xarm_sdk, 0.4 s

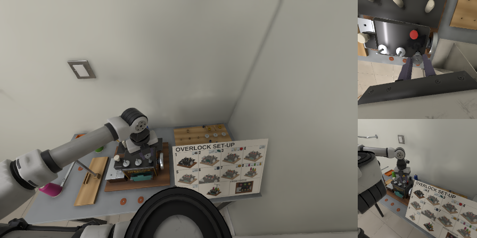R 521 135 206, 0 0 -100, 45 -89 0, 28. Base. Camera 250 -1 716, 69 -1 -72, -1 -100 0
arm.set_servo_cartesian([521.1, 135.3, 205.5, 179.9, 0.0, 26.8])
arm.set_gripper_position(214)
base.move(0.0, 0.0, 0.0)

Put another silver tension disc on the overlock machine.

arm.set_servo_cartesian([515.7, 132.1, 174.2, 179.8, 0.0, 26.9])
arm.set_gripper_position(5)
